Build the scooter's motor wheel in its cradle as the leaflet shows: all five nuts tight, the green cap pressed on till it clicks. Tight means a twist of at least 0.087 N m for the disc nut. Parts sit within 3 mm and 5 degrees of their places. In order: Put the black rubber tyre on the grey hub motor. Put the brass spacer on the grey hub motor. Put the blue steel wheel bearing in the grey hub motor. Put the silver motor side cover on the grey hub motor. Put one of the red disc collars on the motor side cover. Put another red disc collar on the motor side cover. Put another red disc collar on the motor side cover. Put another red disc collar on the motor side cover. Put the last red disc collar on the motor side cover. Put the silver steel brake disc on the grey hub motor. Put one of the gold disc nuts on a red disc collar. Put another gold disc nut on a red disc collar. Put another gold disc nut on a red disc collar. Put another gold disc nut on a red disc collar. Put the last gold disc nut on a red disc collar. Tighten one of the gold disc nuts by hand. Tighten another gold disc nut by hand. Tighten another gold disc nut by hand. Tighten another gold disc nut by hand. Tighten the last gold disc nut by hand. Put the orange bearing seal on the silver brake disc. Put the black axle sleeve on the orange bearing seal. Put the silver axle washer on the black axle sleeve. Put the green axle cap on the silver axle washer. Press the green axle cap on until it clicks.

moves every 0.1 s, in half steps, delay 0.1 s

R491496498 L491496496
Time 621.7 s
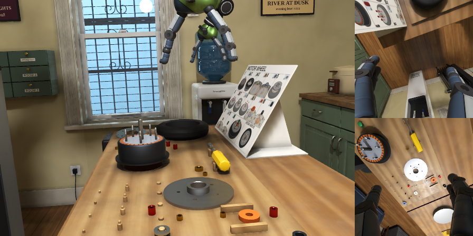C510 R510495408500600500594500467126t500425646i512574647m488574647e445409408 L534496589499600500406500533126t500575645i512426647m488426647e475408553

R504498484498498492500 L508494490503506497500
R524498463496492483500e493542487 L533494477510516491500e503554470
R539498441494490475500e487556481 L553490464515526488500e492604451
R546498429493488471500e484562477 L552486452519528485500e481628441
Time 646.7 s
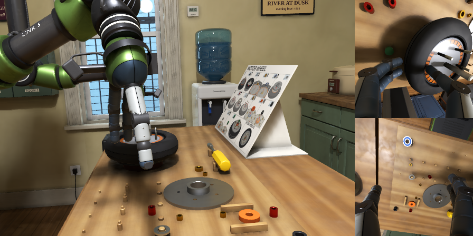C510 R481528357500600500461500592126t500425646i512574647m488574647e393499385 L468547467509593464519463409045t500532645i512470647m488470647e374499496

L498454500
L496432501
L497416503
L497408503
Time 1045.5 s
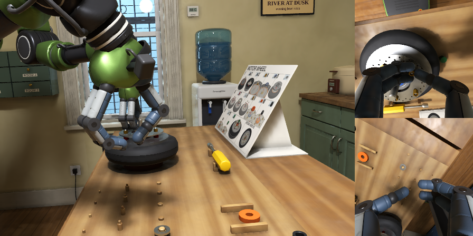C510 R481528354500600500419500441016t500483630i512516631m488516631e391484384 L466544455500600500524500597000t500508627i512494630m488494629e390483487

L500500498500644500500
L499500496500650498500
L497500497500650498500
L497500497499646496500
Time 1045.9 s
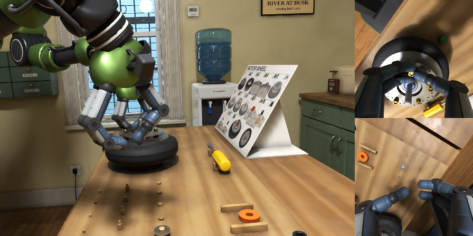C510 R481528354500600500419500441016t500483630i512516631m488516631e391484384 L467544454498600500585502552000t500508627i512494629m488495629e380484494

L495500497499638496500
L498500499499604494500
hold
L496500501499526496500
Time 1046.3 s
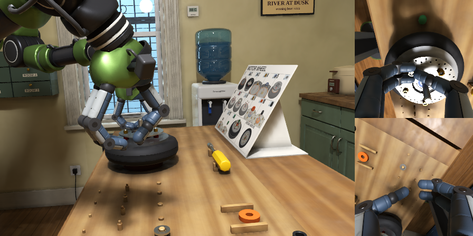C510 R481528354500600500419500441016t500483630i512516631m488516631e391484384 L467544454499600500599501484000t500507627i512494629m488496629e374484498

hold
hold
hold
hold
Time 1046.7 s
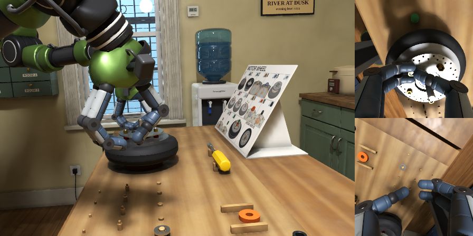C510 R481528354500600500419500441016t500483630i512516631m488516631e391484383 L467544454500600500598500478000t500507627i512494629m488496629e374484498

L495496503t500495498i500503499
L495492503500492500500t500499500i500499500m500498500
L495492503500458500500t500504501i500495501m500494501
L495494503500416500500t500506501i500494501m500492501
L495496505500382500500t500505501i500494501m500493501
